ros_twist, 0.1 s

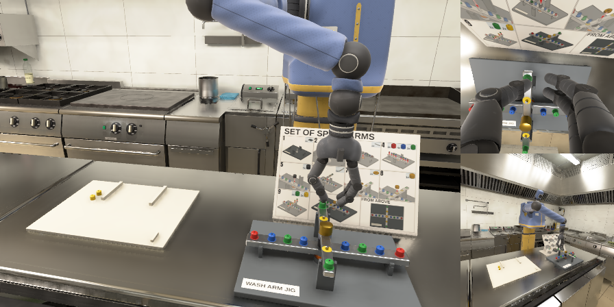R 736 -57 137, 0 -1 -100, 3 100 -1, 22, tips 0 -22 176, 15 23 179, -15 22 178. Base. Camera 1563 -193 565, -92 -17 -36, -18 98 0

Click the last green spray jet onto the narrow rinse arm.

twist: {linear: {x: 0.003, y: -0.005, z: -0.029}, angular: {x: 0.00, y: 0.00, z: 0.00}}
gripper: {position: 0.024}
thumb: {thumb_x: 0.000, thumb_y: 0.000, thumb_z: 0.000}
index: {index_x: 0.000, index_y: 0.000, index_z: 0.000}
middle: {middle_x: 0.000, middle_y: 0.000, middle_z: 0.000}
cmd_vel: {linear: {x: 0.000, y: 0.000}, angular: {z: 0.00}}
